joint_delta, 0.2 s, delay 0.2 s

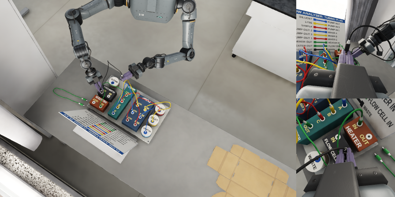R joints 87 52 -85 83 -57 7 78, 661 -267 832, 43 42 -80, 70 -72 0, 11. L joints 36 13 -46 102 -9 -25 37, 606 -119 924, 69 -72 0, -72 -69 0, 4. Torso joints 215. Base. Camera 1344 82 2249, -42 -2 -91, -13 99 4

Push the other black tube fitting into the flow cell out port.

R502495501494496499498513 L501500500500499499501496 B500500500
